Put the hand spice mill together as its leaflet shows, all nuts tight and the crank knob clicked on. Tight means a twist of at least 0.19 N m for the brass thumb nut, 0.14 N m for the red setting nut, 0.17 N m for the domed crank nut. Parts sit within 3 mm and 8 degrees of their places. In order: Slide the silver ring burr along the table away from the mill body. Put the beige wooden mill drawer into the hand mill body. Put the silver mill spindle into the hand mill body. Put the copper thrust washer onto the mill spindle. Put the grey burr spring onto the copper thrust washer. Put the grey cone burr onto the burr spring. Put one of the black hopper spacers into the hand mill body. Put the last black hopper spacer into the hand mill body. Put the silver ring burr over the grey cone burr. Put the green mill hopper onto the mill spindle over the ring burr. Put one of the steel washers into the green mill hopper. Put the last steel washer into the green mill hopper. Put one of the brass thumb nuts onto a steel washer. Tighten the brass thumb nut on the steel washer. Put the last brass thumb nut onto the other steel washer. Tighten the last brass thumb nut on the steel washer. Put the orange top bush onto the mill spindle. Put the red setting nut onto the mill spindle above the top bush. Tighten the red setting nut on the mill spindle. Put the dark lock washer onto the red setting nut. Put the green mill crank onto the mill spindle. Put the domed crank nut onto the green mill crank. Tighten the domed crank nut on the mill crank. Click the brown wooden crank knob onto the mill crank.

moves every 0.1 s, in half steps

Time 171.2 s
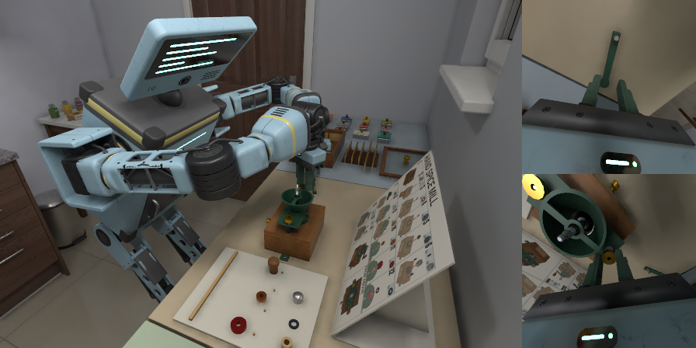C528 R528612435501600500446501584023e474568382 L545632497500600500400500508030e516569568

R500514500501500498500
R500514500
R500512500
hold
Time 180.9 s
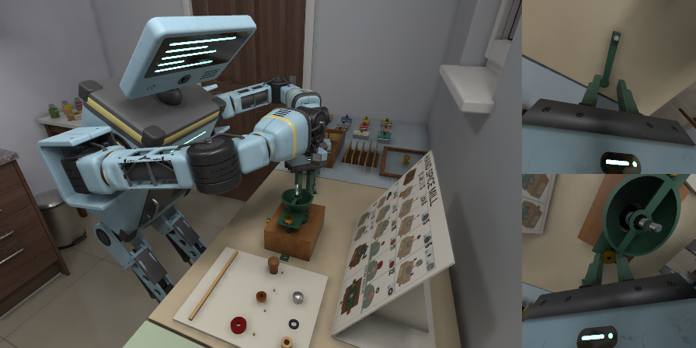C528 R528616436498600496403498474023e474566385 L545632497500600500400500508030e516569568

R501502498498608496510
R501500498498568496507
R501500498498526499500
R500500500500504500500
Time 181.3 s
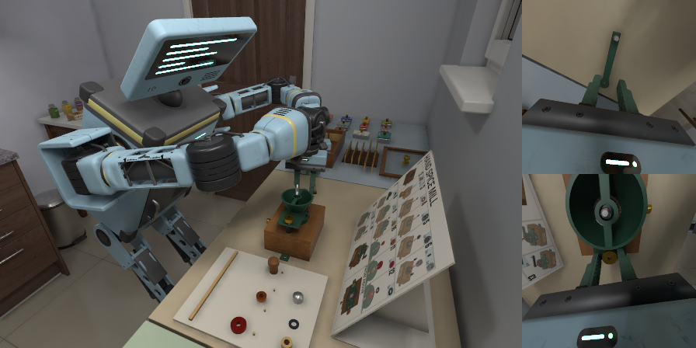C528 R529616435498600496403499526030e474564385 L545632497500600500400500508030e516570568

hold
hold
hold
R500478500502452501500
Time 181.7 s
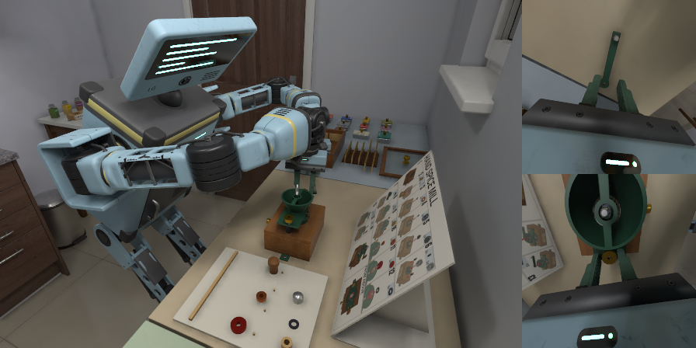C528 R529615436498600496403499522030e474565385 L545632497500600500400500508030e516570568

R500456500500406503500
R500456500502386504500e498480506
R499472502502384504500
R500486500502386504500
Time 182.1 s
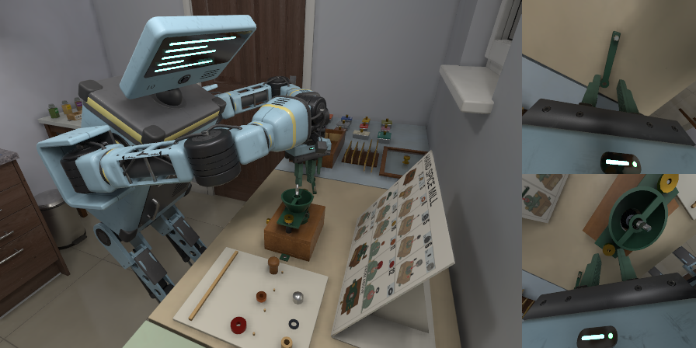C528 R528607436499600496418497443030e474562385 L545632497500600500400500508030e516569568

R500498497501386506500
R500500500502386504500e500506503
R500500500502384504500
R500500500502384504500
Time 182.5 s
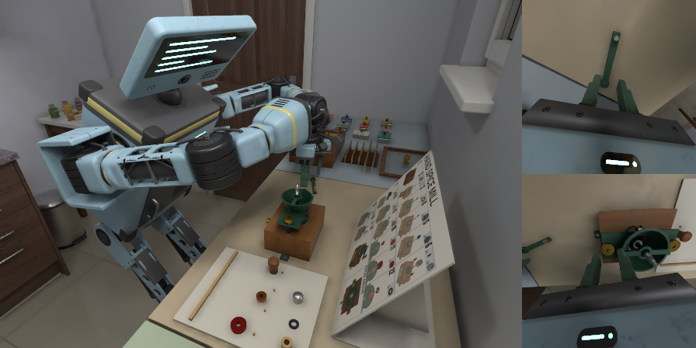C528 R528607435499600496488496401030e474563385 L545632497500600500400500508030e516569568

R500500500502386504500e503502503
R500500500502386504500
R500500500502384504500
R500502500502384504500e503504503
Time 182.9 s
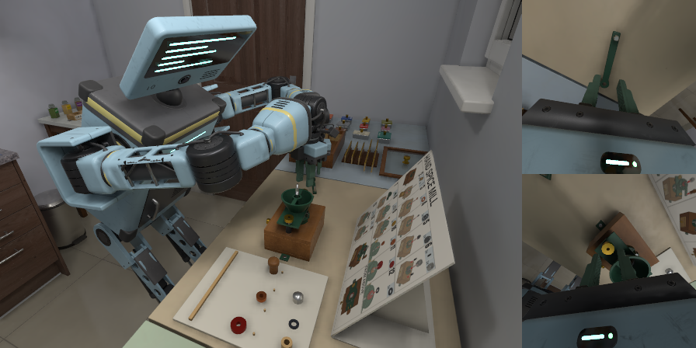C528 R528607435499600496566498425030e474565385 L545632497500600500400500508030e516569568

R500500500501386506500
R500498500502386504500
R499500502502386504500
R500500500502386504500e498498499
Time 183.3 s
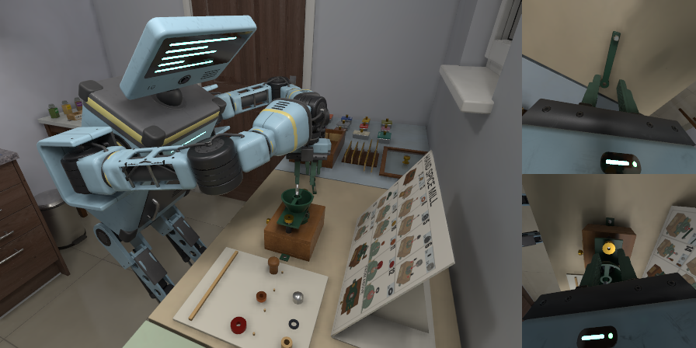C528 R528607435498600496600502500030e475566386 L545632497500600500400500508030e516569568

R500500500502386504500
R501500498502386504500
R500502500502386504500
R500500500502386504500e500498500
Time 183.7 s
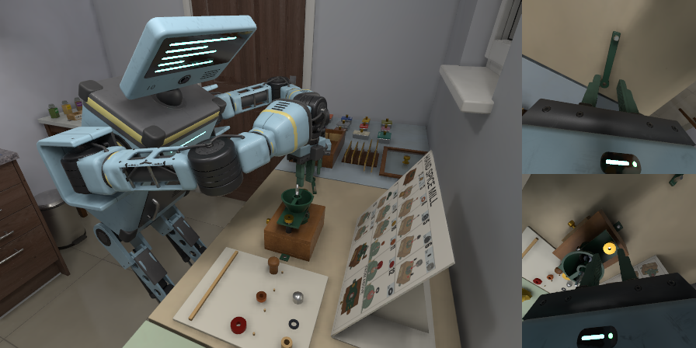C528 R528607435498600496567504574030e475567386 L545632497500600500400500508030e516569568

R500500500502384504500
R500498500502386504500
R500500500502386504500
R500502500502384504500e502502501
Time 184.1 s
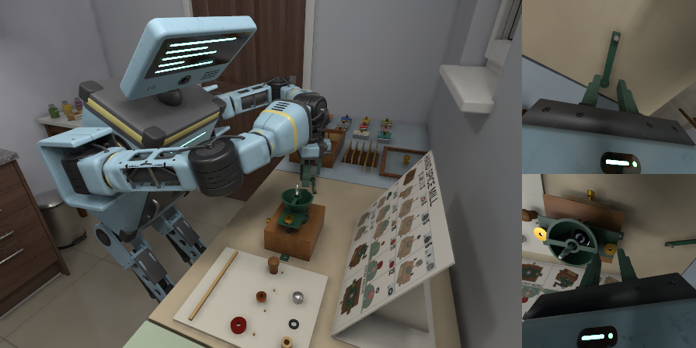C528 R528607435498600496488504599030e475567386 L545632497500600500400500508030e516569568

R500506500502392504500
R500526500502432501500
R500548500502476501500
R500542500
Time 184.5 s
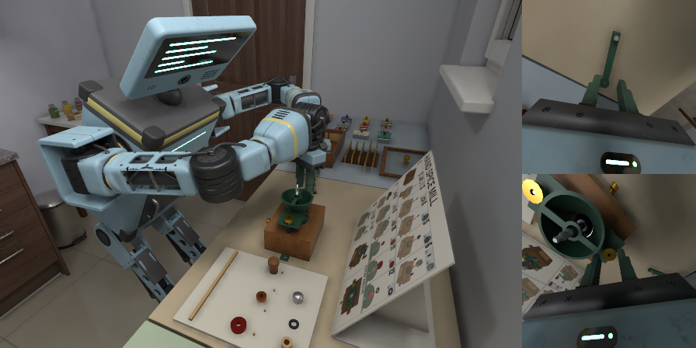C528 R528614435498600496449502586030e475571385 L545632497500600500400500508030e516569568

R500522500500500500484
hold
R500502500
hold
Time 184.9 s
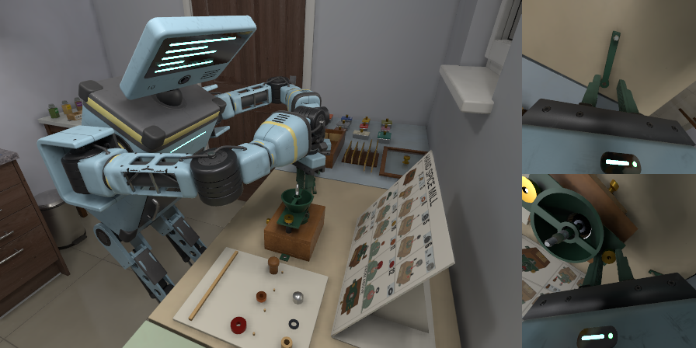C528 R528615436499600496449503586024e475572385 L545632497500600500400500508030e516569568

R501502498500508500500
R501502498498548499500e498496499
R501502498498590496500
R501502498498610496500
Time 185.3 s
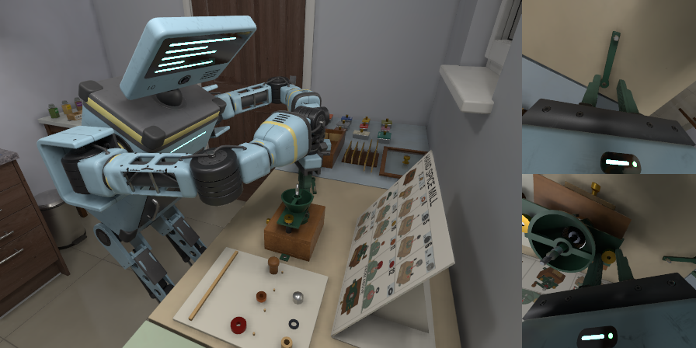C528 R528615436499600497491503600024e475572385 L545632497500600500400500508030e516569568

R501502498497616495500e500498500
R500502500495616496500
R498502499497616497500e498494499
R500502500498614496500
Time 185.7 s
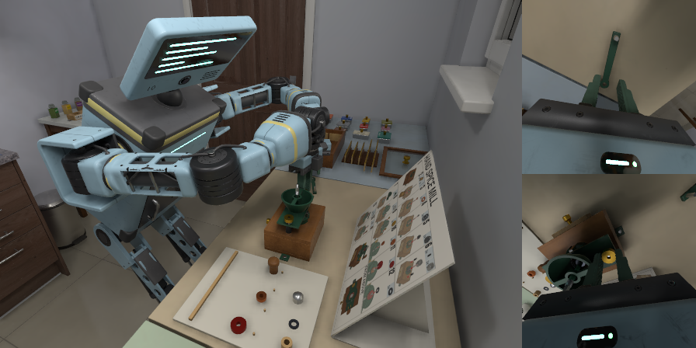C528 R529616435499600496568504573023e475572385 L545633497500600500400500508030e516569568

R500502500498614496500
R500502500498616496500
R500502500498614496500e498498499
R500502500498614496500
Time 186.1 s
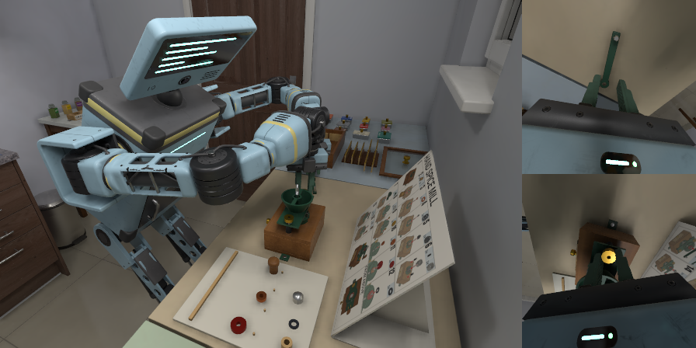C528 R528616435498600496600502498023e475572385 L545632497500600500400500508030e516569568

R500502500498616496500
R500502500497616495500e500496500
R500502500497614495500
R502502501497616495500
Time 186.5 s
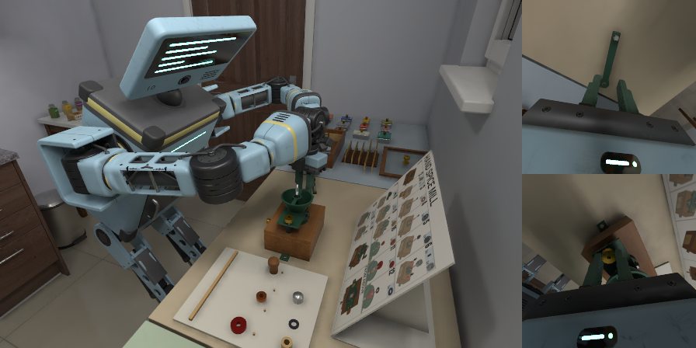C528 R528616435498600496564498423023e475571385 L545632497500600500400500508030e516569568

R503502500498616496500e498498499
R503502500498614496500
R503502500497614495500
R501502498497614495500e500492500
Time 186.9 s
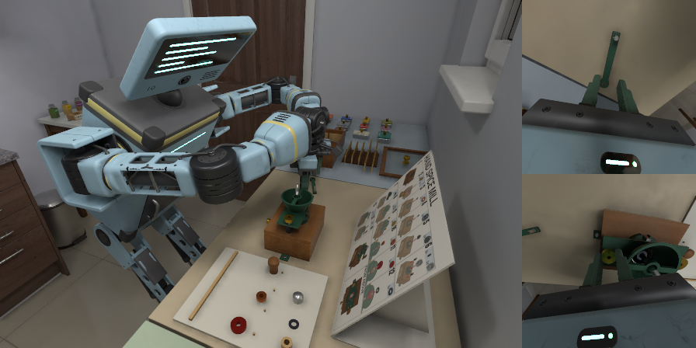C528 R528616436498600497485496401023e475571385 L545632497500600500400500508030e516569568

R501502498497614495500
R501502498497614495500
R501502498497616495500
R501502498497616495500e500494500
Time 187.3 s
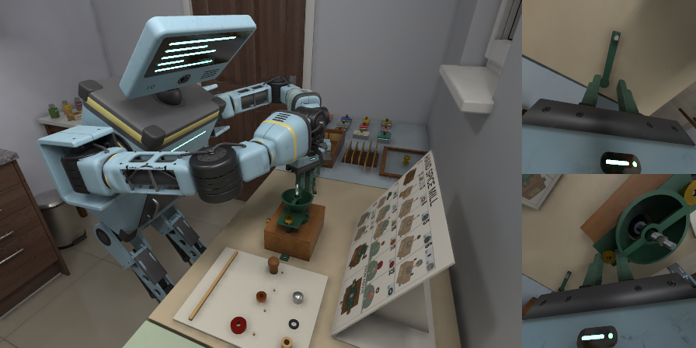C528 R528616436499600497416497446023e475571384 L545632497500600500400500508030e516569568

R501502498497616495500
R501502498498614496500
R501502498498606496510
R500502497497568497507
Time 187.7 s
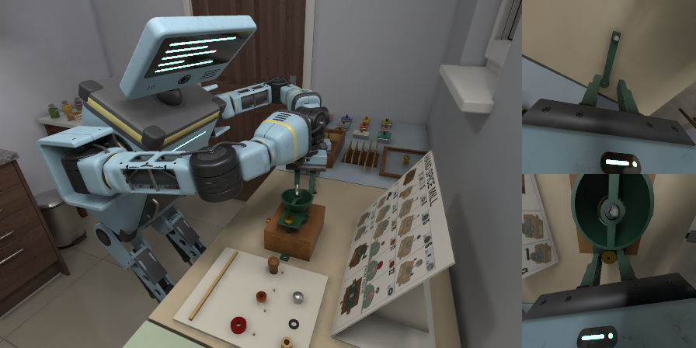C528 R529616435498600496402499521032e475570385 L545632497500600500400500508030e516569568

R501500498498524499500
hold
hold
R500500500500500500500
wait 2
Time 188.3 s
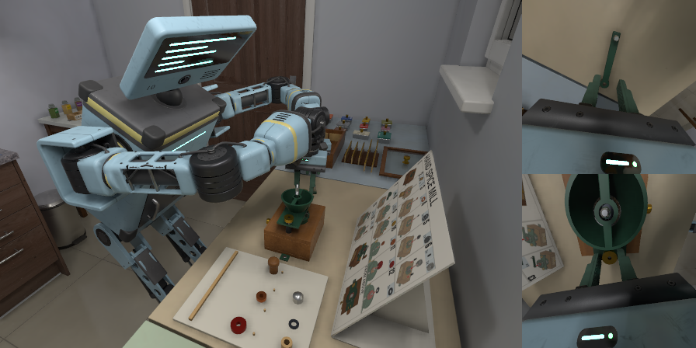C528 R529616435498600496403500525030e475570385 L545632497500600500400500508030e516569568

R500476500502454501500e499480502
R500456500502406504500
R500456500502386504500
R499472502502386504500
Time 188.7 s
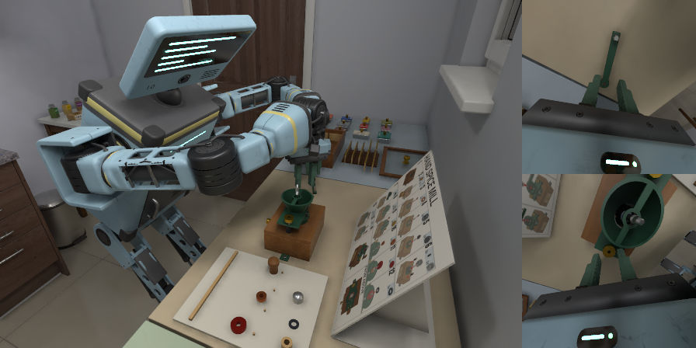C528 R529609435499600496408497462030e475567385 L545632497500600500400500508030e516569568

R500486500502386504500e500492503
R500496500502384504500
R500500500502384504500
R500502500502386504500
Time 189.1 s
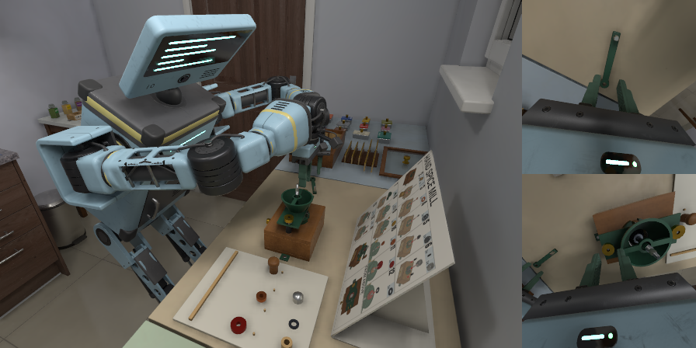C528 R529608435499600496467496406030e475567386 L545632497500600500400500508030e516569568

R500500500502386504500
R500500500501386506500e500496503
R500500500501384506500
R500498500502386504500
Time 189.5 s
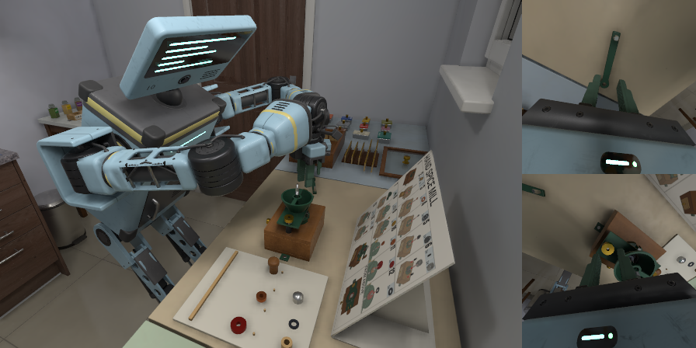C528 R529607435498600496549497413030e475567386 L545632497500600500400500508030e516569568

R500500500502386504500
R500502500502386504500e500498500
R499500502502384504500
R500498500502384504500
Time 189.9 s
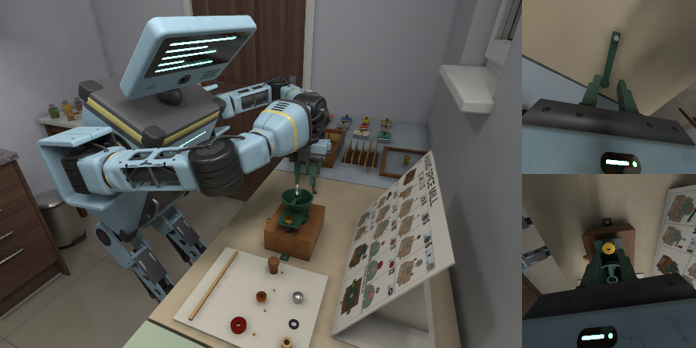C528 R528607436499600496598500479030e475567386 L545632497500600500400500508030e516569568

R500500500502384504500
R500500500502386504500e502502501
R500500500502386504500
R500500500502386504500
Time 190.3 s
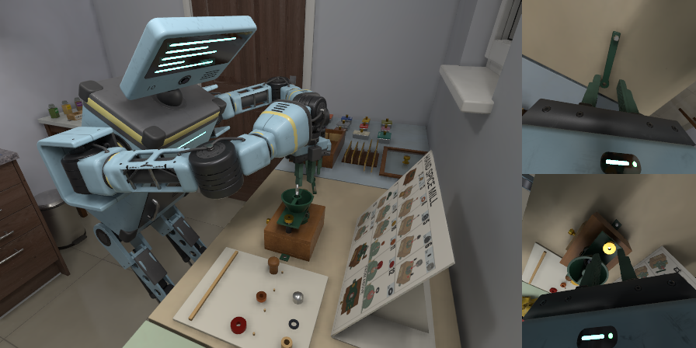C528 R528607435499600496580503559030e475568386 L545632497500600500400500508030e516569568

R500500500502386504500e500498500
R500500500502386504500
R500500500502384504500
R500500500502386504500e500500500
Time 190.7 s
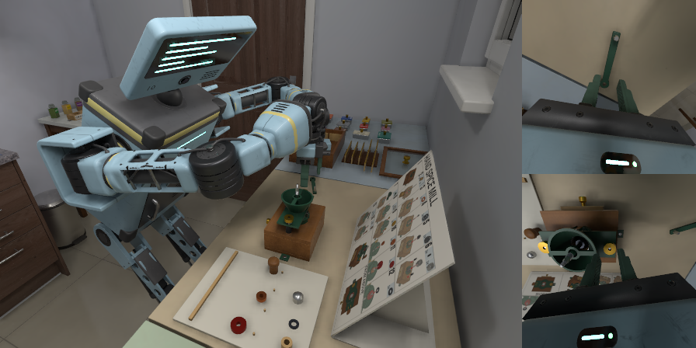C528 R528607436499600496509504600030e475569386 L545632497500600500400500508030e516569568

R500500500502386504500
R500504500502394504500
R500528500500432503500
R500548500
